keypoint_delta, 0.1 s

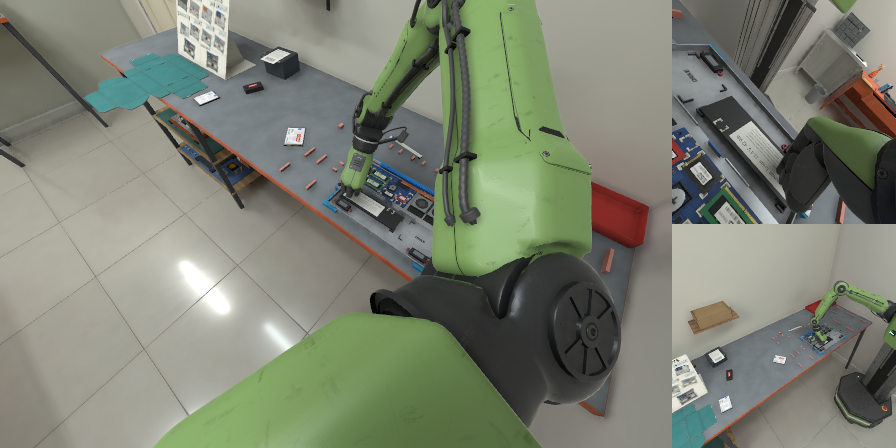R 62 536 434, 2 98 17, -43 16 -89, 0, tips 21 44 80, 17 50 125, 6 43 75, -10 40 66. Base. Camera 569, 0 86 52, 100 0 0

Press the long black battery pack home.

R503503502499500501499501501t500500500i498505501m500500500r500500500 B500500500
